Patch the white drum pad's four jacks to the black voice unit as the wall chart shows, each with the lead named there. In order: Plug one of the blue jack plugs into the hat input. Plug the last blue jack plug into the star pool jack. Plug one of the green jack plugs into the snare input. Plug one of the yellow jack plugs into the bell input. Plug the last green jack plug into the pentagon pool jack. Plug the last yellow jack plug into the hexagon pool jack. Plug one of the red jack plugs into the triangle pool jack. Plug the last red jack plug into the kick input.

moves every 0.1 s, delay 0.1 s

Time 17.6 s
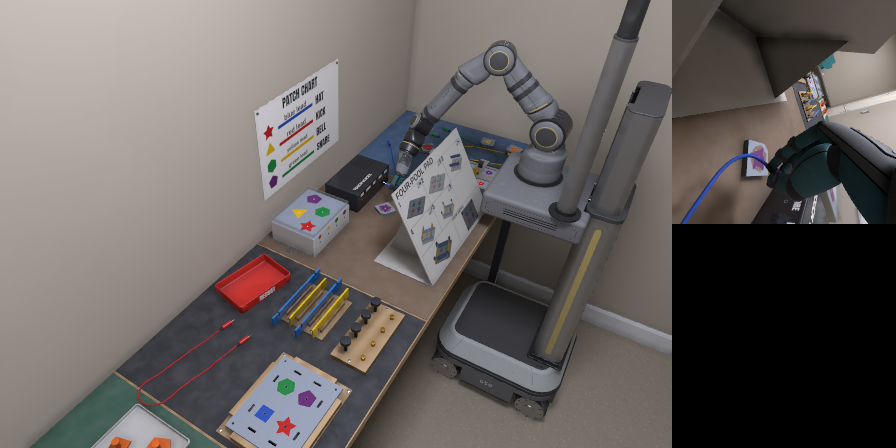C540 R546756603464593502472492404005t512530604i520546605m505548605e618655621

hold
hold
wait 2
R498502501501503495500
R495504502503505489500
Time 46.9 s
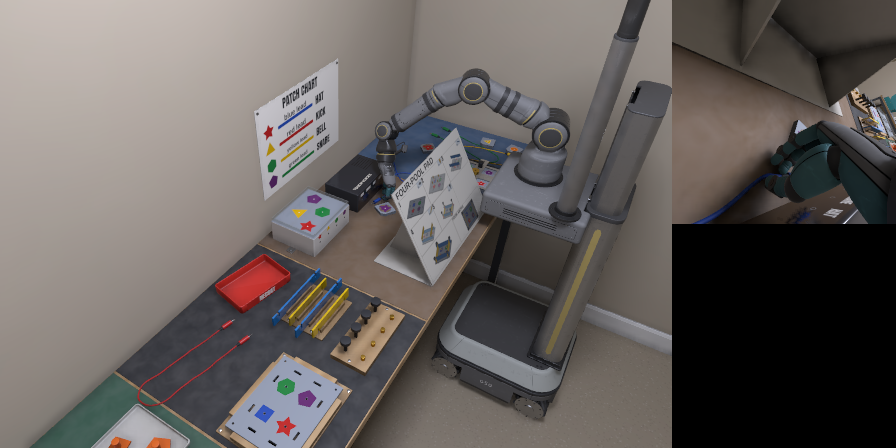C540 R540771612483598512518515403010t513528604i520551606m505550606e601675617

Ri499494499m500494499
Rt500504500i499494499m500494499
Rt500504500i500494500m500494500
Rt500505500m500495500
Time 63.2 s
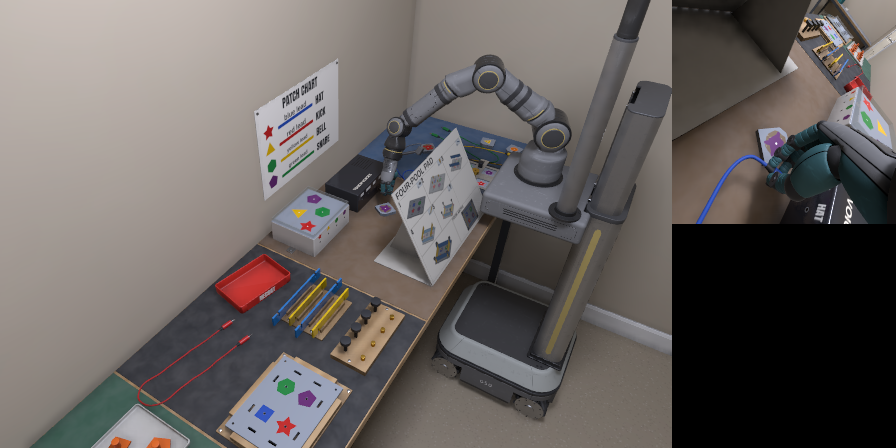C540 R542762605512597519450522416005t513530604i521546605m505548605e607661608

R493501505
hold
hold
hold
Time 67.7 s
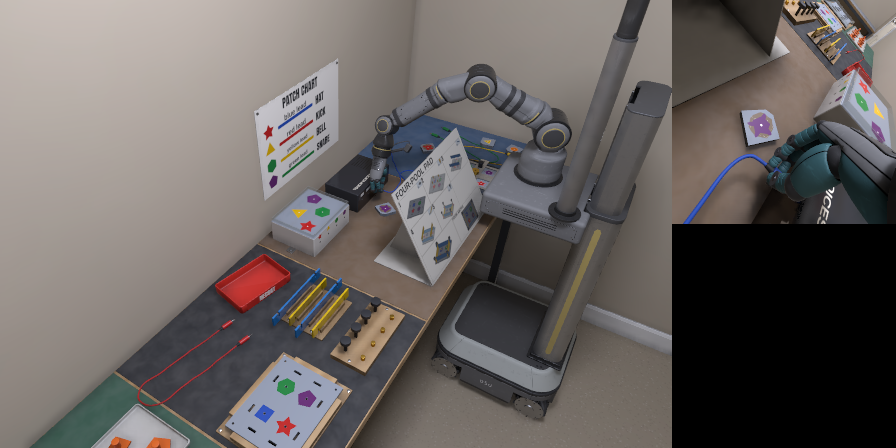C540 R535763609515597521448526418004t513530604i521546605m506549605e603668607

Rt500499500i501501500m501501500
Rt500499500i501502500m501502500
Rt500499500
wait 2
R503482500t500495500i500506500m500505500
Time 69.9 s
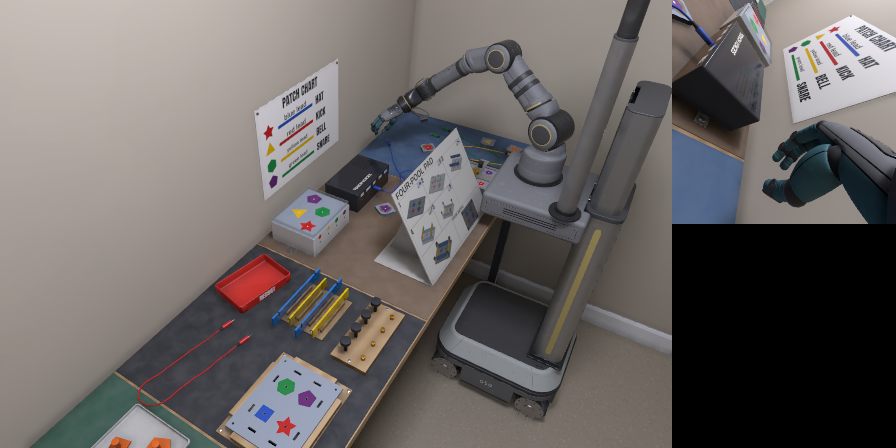C540 R539744674465591522413477456021t513523604i521556605m506556605e625660636

R537522558497519500500
R534520553498517500500
R529517544498515500500
R519511529
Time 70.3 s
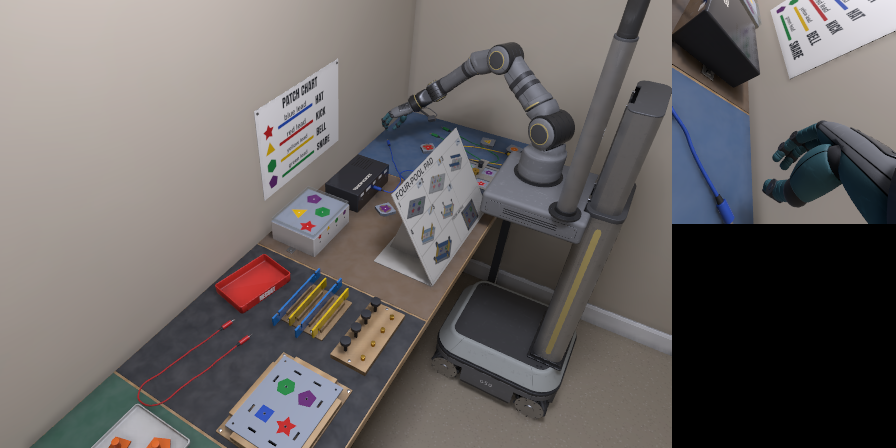C540 R550751692469592526406476475021t513523604i521556605m506556605e629664643

R510506516
R504502506500502500500
hold
hold
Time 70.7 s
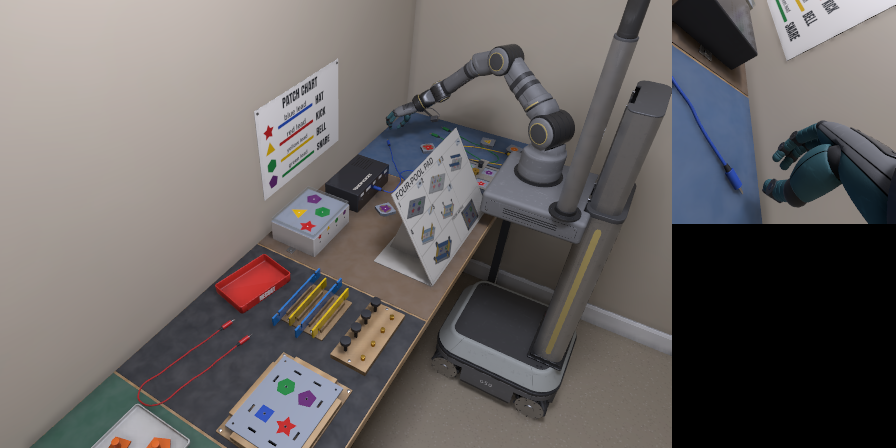C540 R554753698471592527405475481021t513523604i521556605m506556605e630667646

hold
R500500500
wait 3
R496507499495501495500i499501500m499499500
R493515499490502490500i499500500
R489522499486503486500
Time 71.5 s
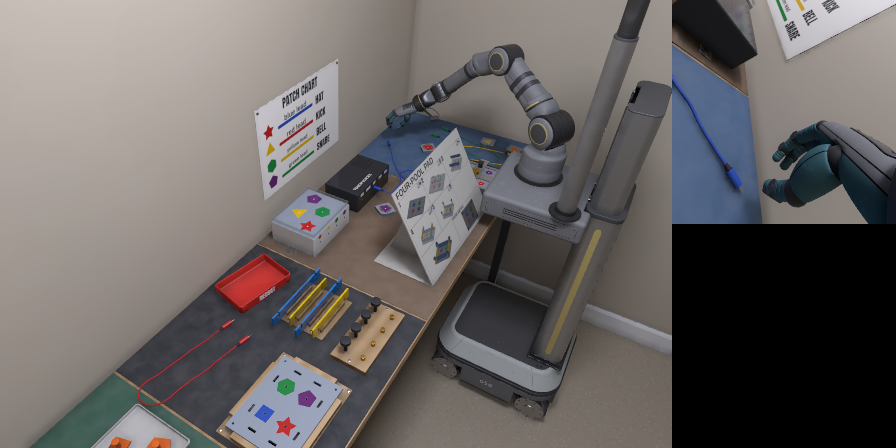C540 R554754698472592526405476482021t513523604i520556605m506556605e630667646

R489525499484503484500
R489528499484503484500
R490532498484503484500
R492532498488503487500
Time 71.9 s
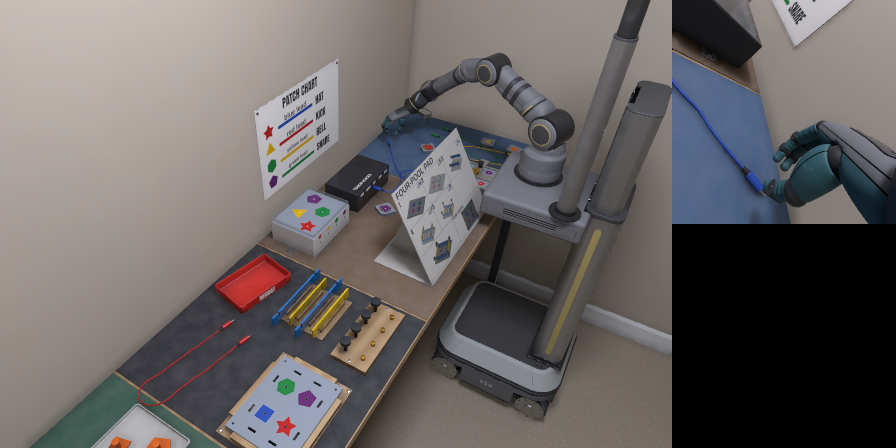C540 R551761697487599511401489487021t513523604i520556605m505556605e621676645

R495530498493502491500
R498520499
hold
hold
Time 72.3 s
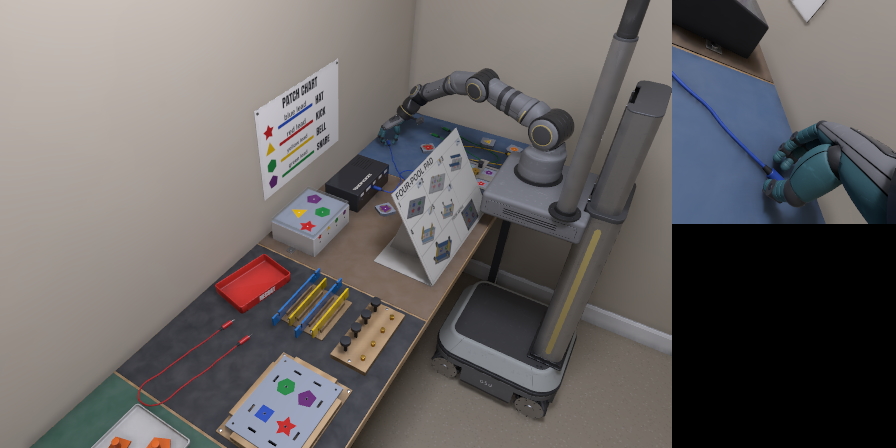C540 R550770696499600501401499490021t513523604i520556605m505556605e616688645

R500501500t500502500i500499500m500497500
Rt500504500i500497500m500495500
R500501500499500500500
Rt500505500i500497501m500495500
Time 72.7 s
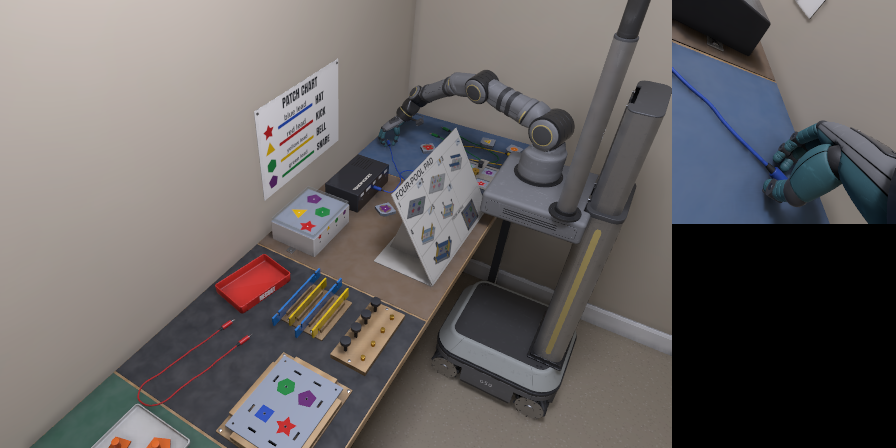C540 R550772696500600501400500490019t513523604i520555605m505553605e616689645

Rt500505500i500497501m500495500
Rt500506500i500496500m500495500
Rt500507500i500493500m500495500
Rt500502499i500493499m500499499
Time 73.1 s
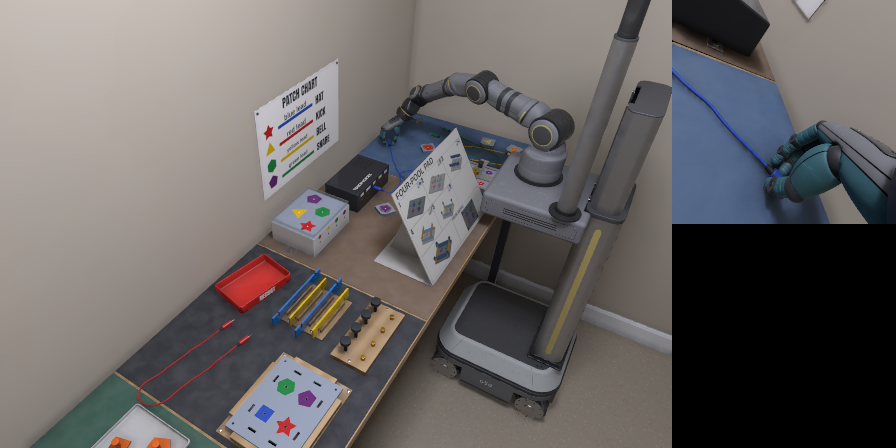C540 R550772696500600500400500490011t513526605i520552606m505548606e616689645

Ri500494500
Rt500508498i500497499m500496498
Rt501517495i499495498m500492497
Rt502525491i498492496m499489495
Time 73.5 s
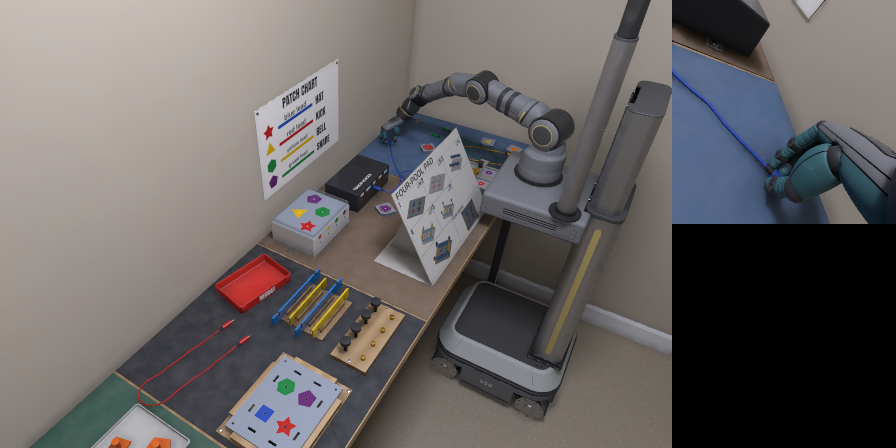C540 R549772696500600500400500490008t513526605i520545606m505547605e616689645

Rt503527489i498490495m499488494
hold
hold
R500488498
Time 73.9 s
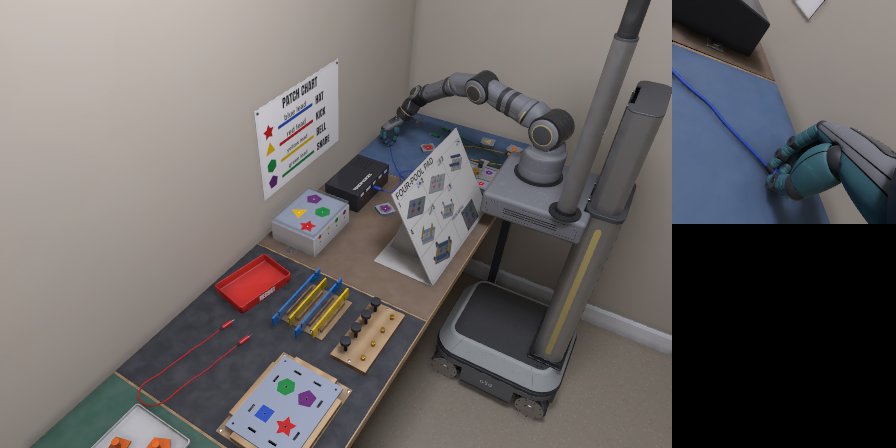C540 R550772696500600500400500490005t513528605i521545605m505546605e616689645

R500473496
R501453491501499501500
R504440486501498502500
R507434477502494503500e511440477
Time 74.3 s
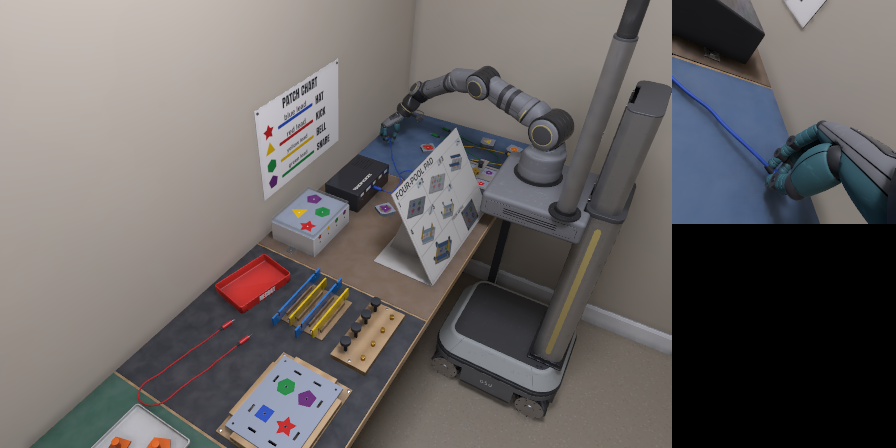C540 R550765695500600500401500490005t513529605i521545605m505547606e616683644

R511433469503491505500e516438473
R515437460505487507500
R518442452506484509500
R521449446508481509500
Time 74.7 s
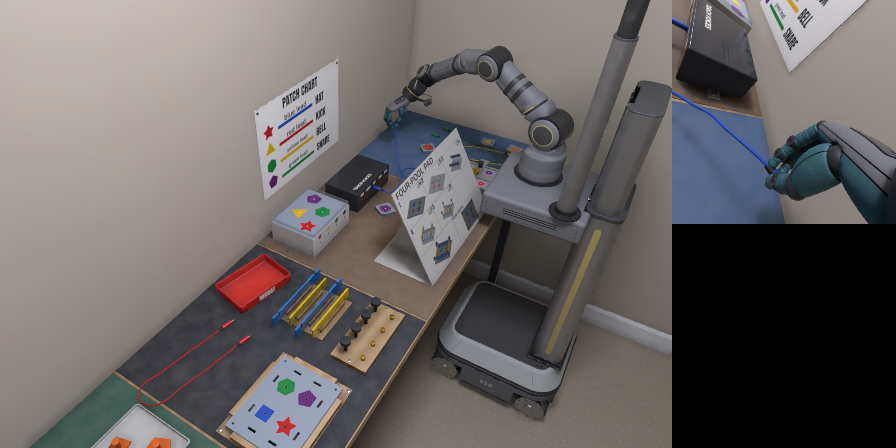C540 R552747689496600503401496484004t513529605i521545605m505547606e621664636

R522454442510479510500
R521459438511478509500
R518464434510477509500
R513471431509476507500
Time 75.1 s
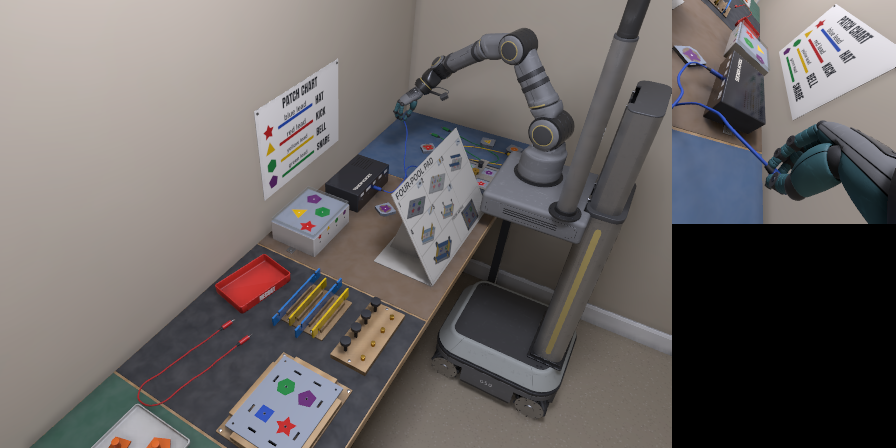C540 R558729670482598512409488461004t513529605i521545605m505547606e632647625

R506478428508476505500
R497487427506476502500
R489495427504476500500
R482503429502477498500
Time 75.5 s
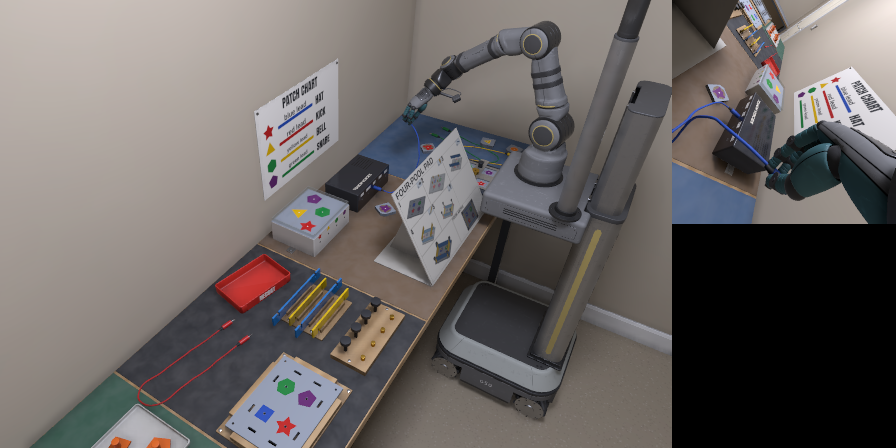C540 R561721647472595515423487438004t513529605i521545605m505547606e642639614

R477509430501478497500
R474513431500479496500
R473514431499479496500
R472514432499479496500
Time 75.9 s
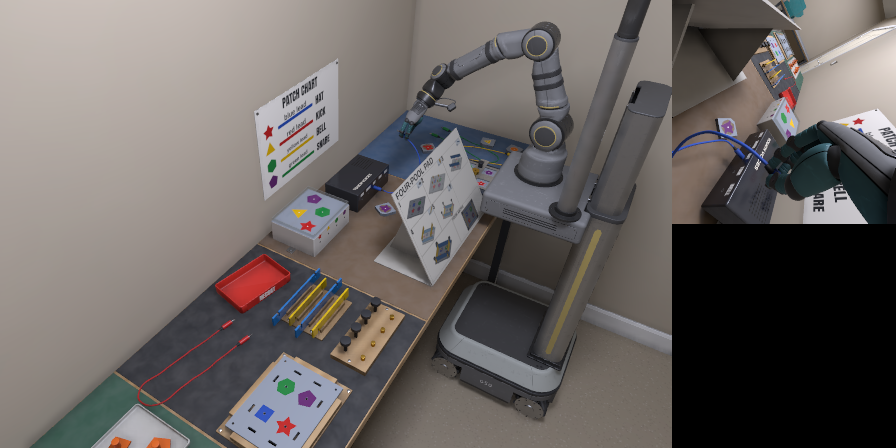C540 R554723625471595511440491421004t513529605i521545605m505547606e639639610

R473514433498479497500
R474513437499481497500
R478511445498483498500
R485507462499489499500
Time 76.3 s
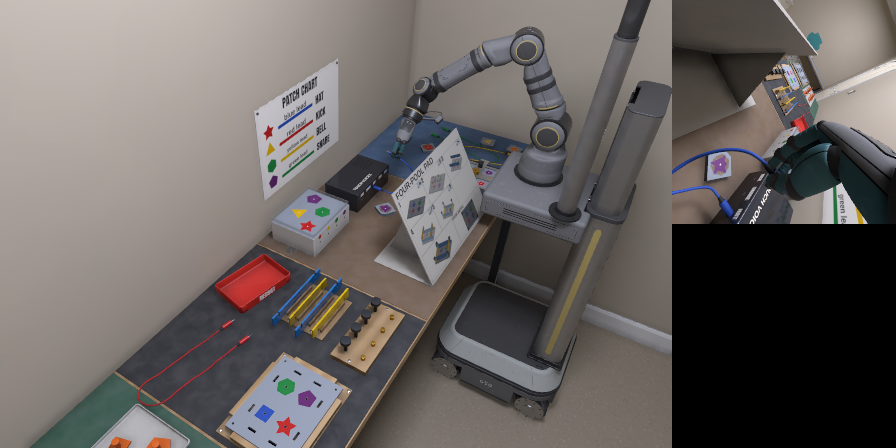C540 R546728603474596503459492409004t513529605i521545605m505547606e630642611

R492504480499494500500
hold
hold
hold
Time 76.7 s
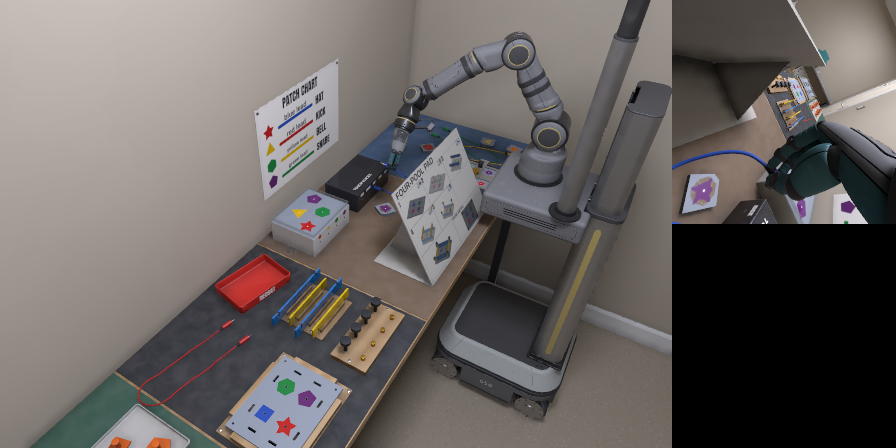C540 R542730593475597500468492406004t513529605i521545605m505547606e625645610

hold
hold
hold
R501499502
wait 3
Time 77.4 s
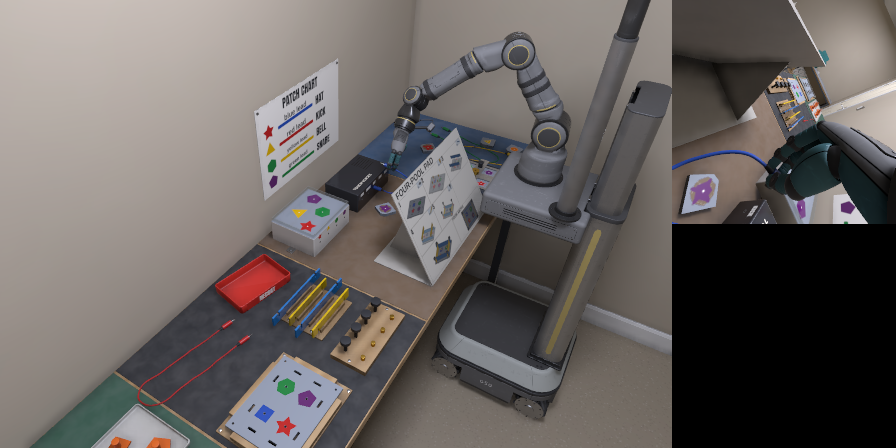C540 R542730593474597500468491406004t513529605i521545605m505547606e625645610

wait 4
B500501500
B500508500
B501520500
B502533499
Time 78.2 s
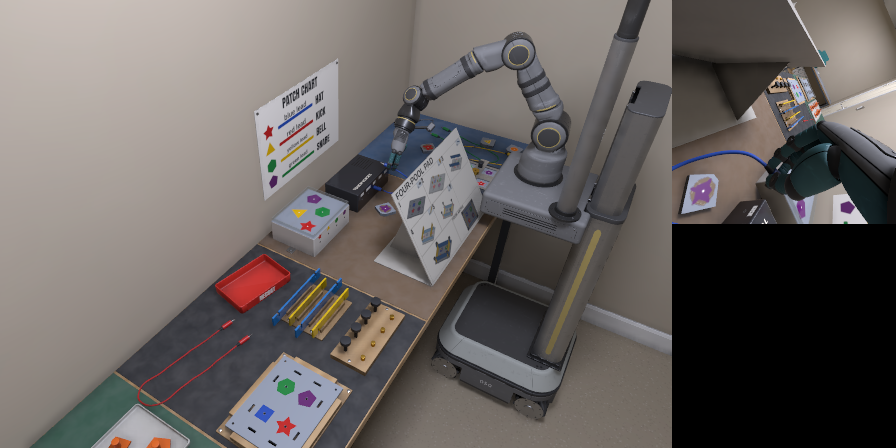C540 R542729593474597499468491406004t513529605i521545605m505547606e625645609

B503544499
B503554499
B504561499
B504565499
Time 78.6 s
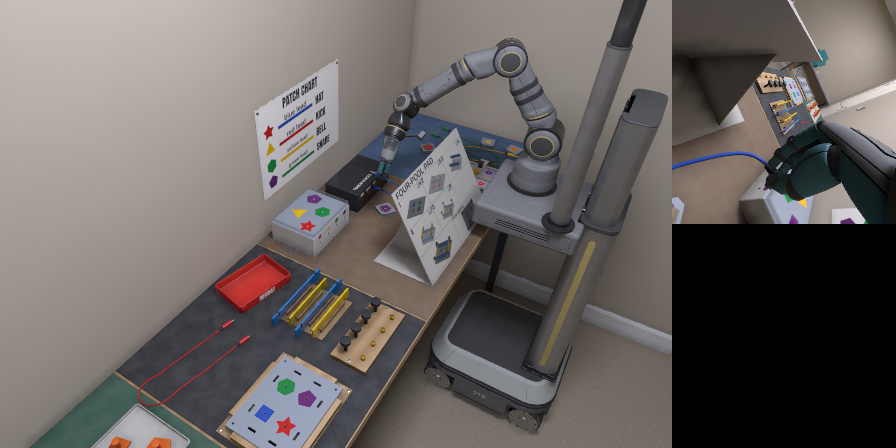C540 R531729579474597499468491406004t513529605i521545605m505547606e615645595

B504566499
B504564499
B503560499
B503554499
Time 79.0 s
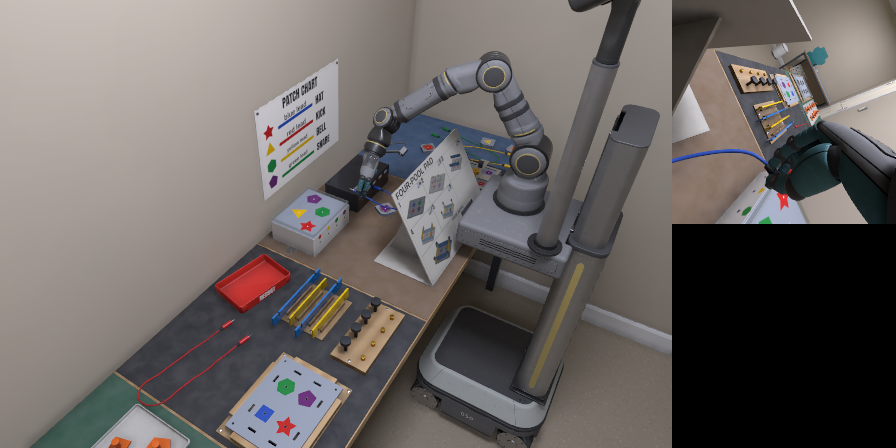C540 R515730556475597500468491406004t513529605i521545605m505547606e599645573

B503546499
B502535500
B501522500
B500509500
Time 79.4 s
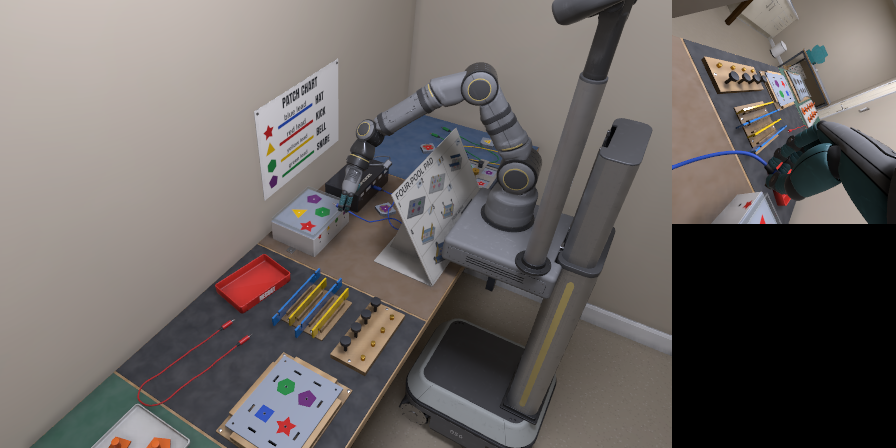C540 R504730540475597500467491406004t513529605i521545605m505547606e588645557

hold
hold
hold
R499500499
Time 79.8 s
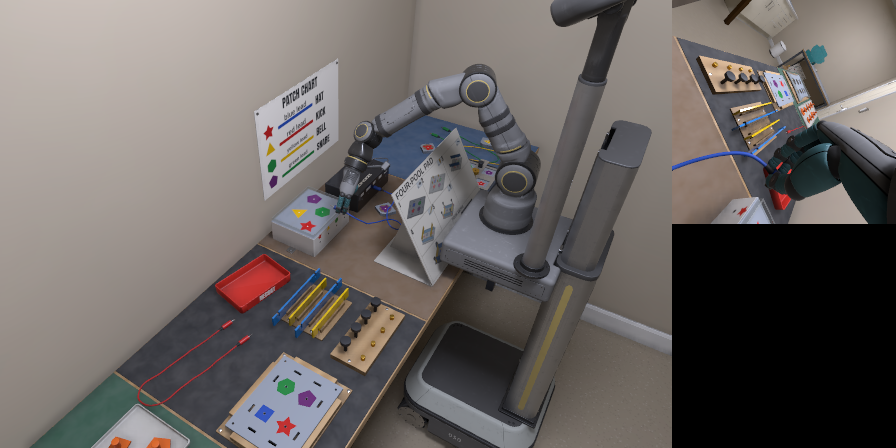C540 R503729539474597500467491406004t513529605i521545605m505547606e587645555

hold
hold
hold
R499517497501495504500
R497535494501491507500
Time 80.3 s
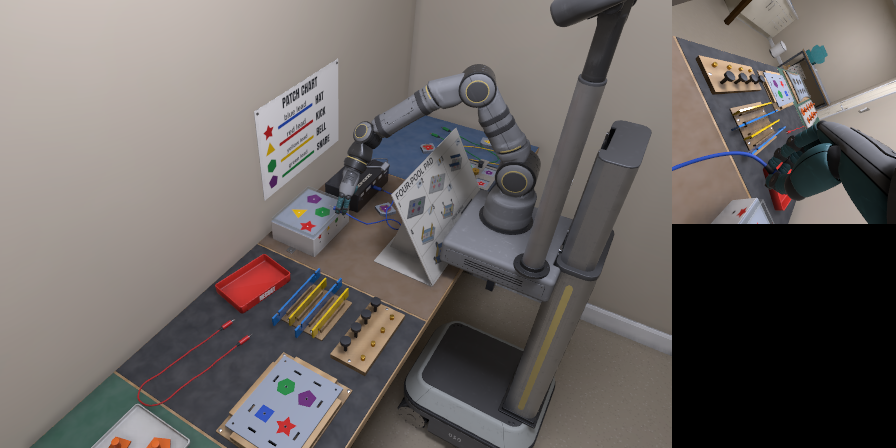C540 R503730538474597500468491406004t513529605i521545605m505547606e586645555

R497553491502488509500
R497560490502488510500
R499558492502491508500
R501549494
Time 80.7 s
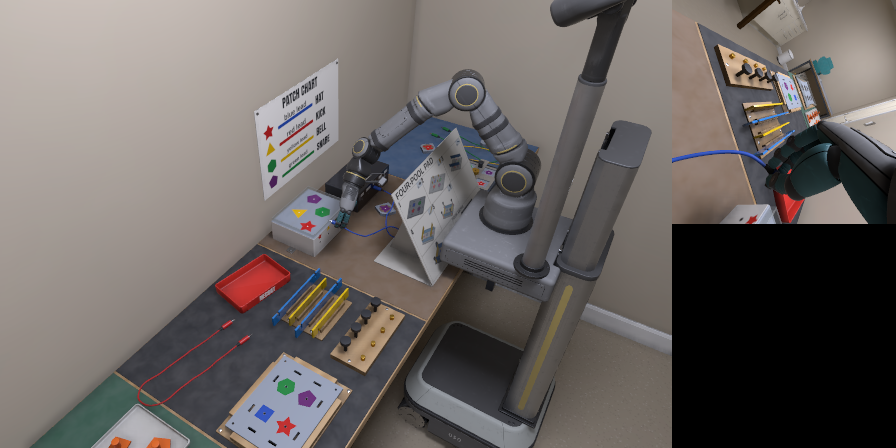C540 R501743536467594498479491403004t513529605i521545605m505547606e580651559

R502532497
R502516499500499501500
hold
hold
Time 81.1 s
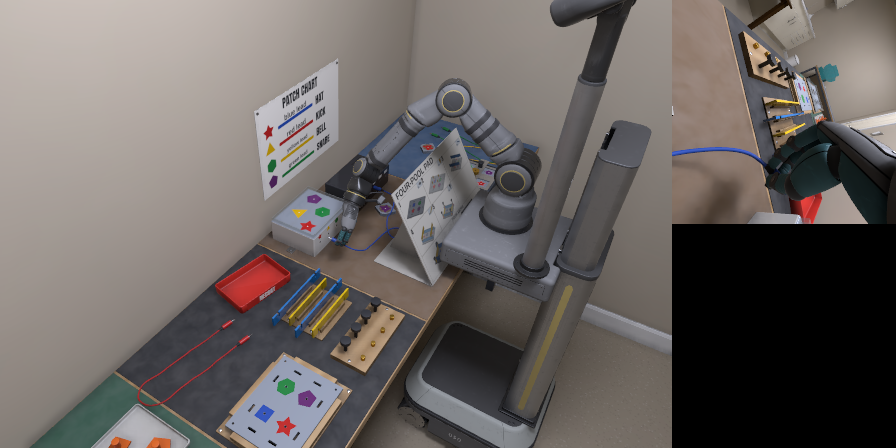C540 R501756534463593498484491402004t513529605i521545605m505547606e575657564

R500500501
hold
R499501500501502497500
R498503500502506492500
R497505499504509487500
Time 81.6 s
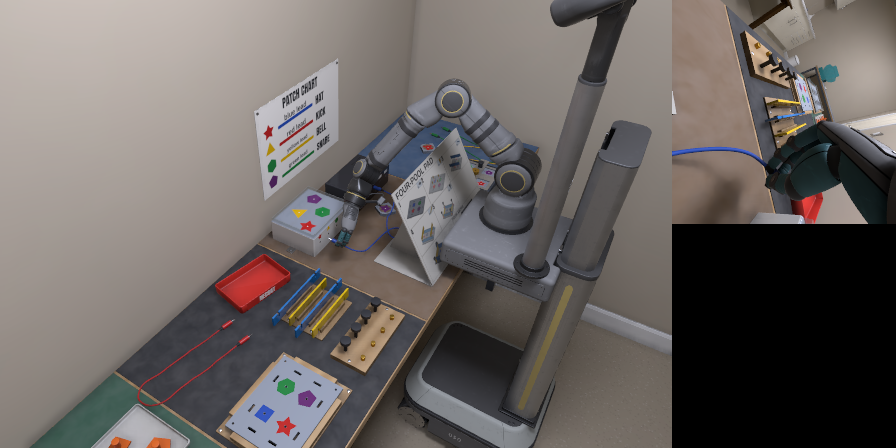C540 R501756534463593498484491402004t513529605i521545605m505547606e575658564

R497506499505512484500
R496506499506513483500
R496506499507513483500
R496507499507513484500
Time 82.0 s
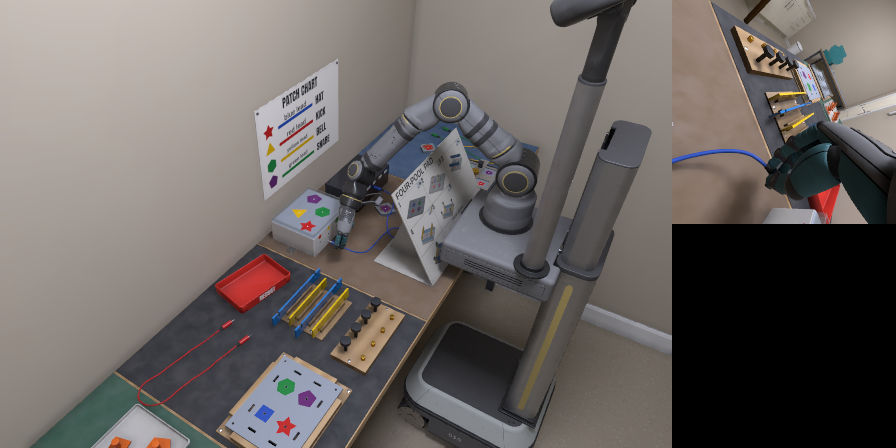C540 R501759534478597505472499404004t513529605i521545605m505547606e572658557

R495507499508513484500
R494507500508514484500
R492508502509514484500
R490506504508512487500
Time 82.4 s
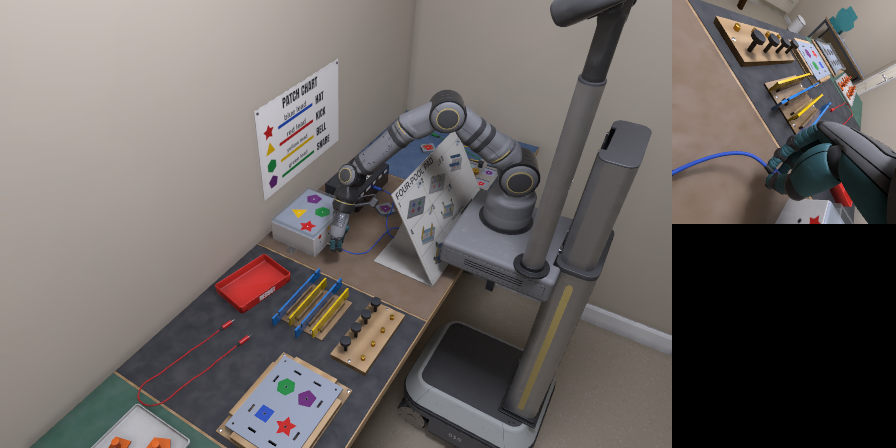C540 R500761534495599514461511409004t513529605i521545605m505547606e568660548

R487505507506508491500
R487502508504505495500
R491501507
hold
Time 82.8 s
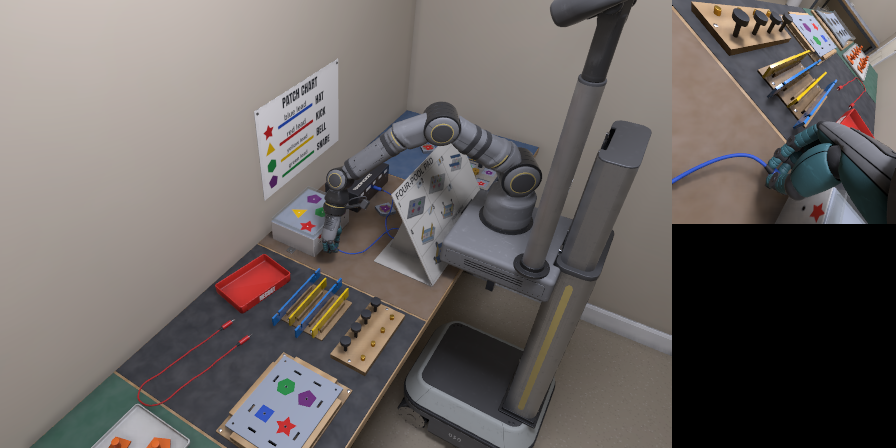C540 R497763536512597522452525416004t513529605i521545605m505547606e564665543

hold
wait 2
R499499501
R498499502
R497499503
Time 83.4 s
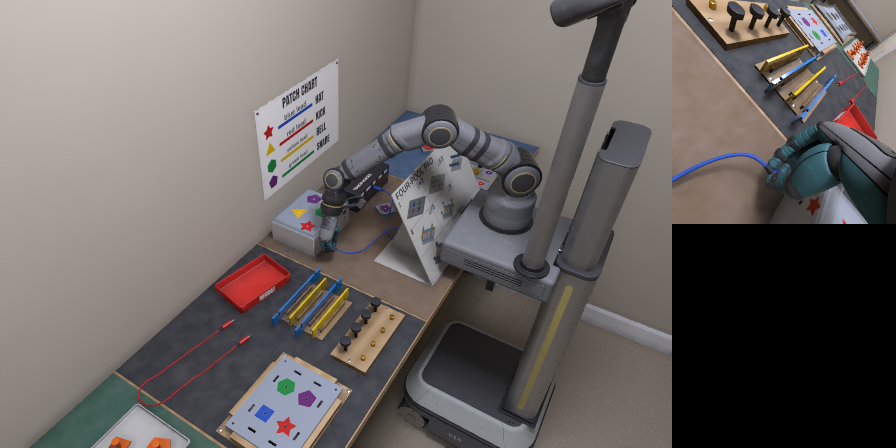C540 R496763537513597523452526416004t513529605i521545605m505547606e563666543

R496499503
R496499503
R496499503
R497500503
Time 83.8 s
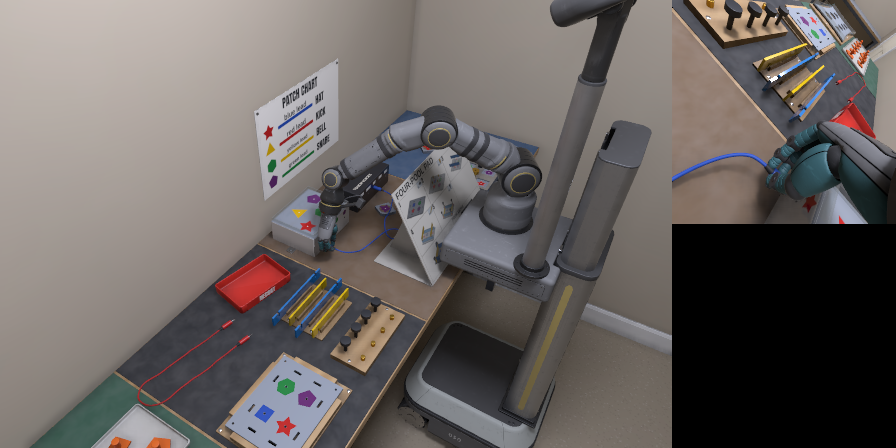C540 R494763537513597523452526416004t513529605i521545605m505547606e563667543

R497500503
hold
hold
hold
